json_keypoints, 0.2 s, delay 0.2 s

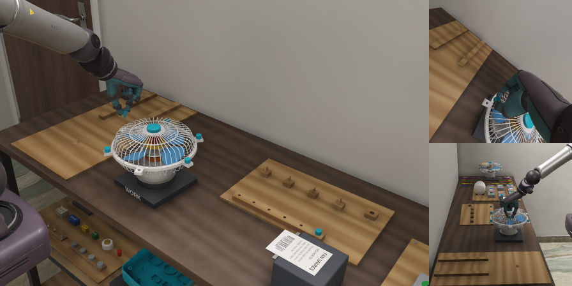R 501 79 187, 0 -1 -100, 100 -4 0, 2, tips 15 34 124, 16 58 125, 6 45 63, -10 42 56, -22 41 51. Base. Camera -213 -782 751, 68 52 -52, 63 -78 3
{"arm": {"points": [501.2, 79.3, 307.4, 489.9, 79.0, 187.5, 512.3, 78.2, 187.4], "thumb": [15.0, 34.1, 123.9], "index": [15.8, 58.0, 125.4], "middle": [6.3, 45.0, 62.8], "ring": [-10.4, 41.9, 56.1], "little": [-21.8, 41.4, 51.1]}, "base": [0.0, 0.0, 0.000]}

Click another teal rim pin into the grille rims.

{"arm": {"points": [499.7, 81.9, 286.0, 489.7, 81.9, 166.0, 509.7, 81.1, 166.0], "thumb": [17.4, 47.1, 119.9], "index": [17.9, 44.6, 120.4], "middle": [6.3, 45.0, 62.6], "ring": [-10.5, 42.5, 56.1], "little": [-21.2, 41.0, 51.2]}}
